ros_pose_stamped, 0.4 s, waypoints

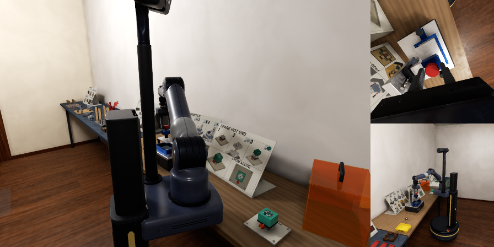R 111 640 252, 0 0 -100, -98 -17 0, 41. Base. Camera -170 -699 649, 28 92 -27, 95 -30 -1
pose: {position: {x: 0.1111, y: 0.6396, z: 0.2525}, orientation: {x: -0.766, y: 0.643, z: -0.002, w: 0.001}}
gripper: {position: 0.0412}
base: {forward: 0.0000, left: 0.0000, turn_left: 0.000}

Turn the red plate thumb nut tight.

pose: {position: {x: 0.1112, y: 0.6399, z: 0.2524}, orientation: {x: -0.968, y: 0.249, z: -0.002, w: 0.001}}
base: {forward: 0.0000, left: 0.0001, turn_left: 0.000}
